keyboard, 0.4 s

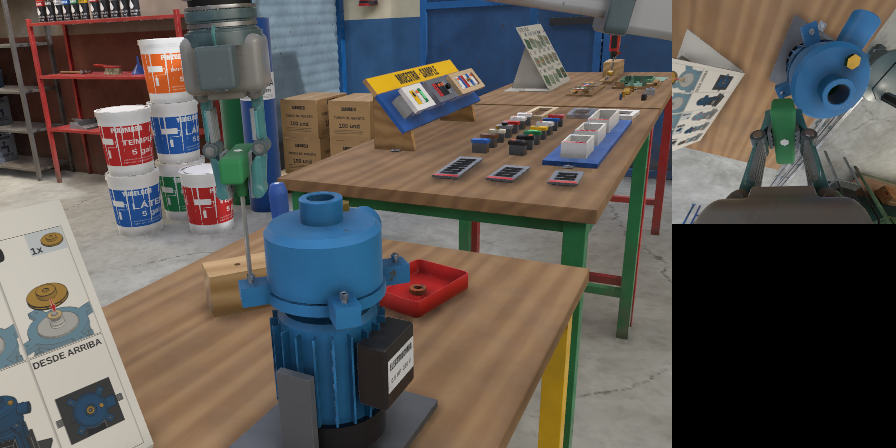R -98 146 590, 2 100 -1, 100 -2 -6, 20. Base. Camera 451, -2 31 95, 100 5 0

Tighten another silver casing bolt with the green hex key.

> e51 x8
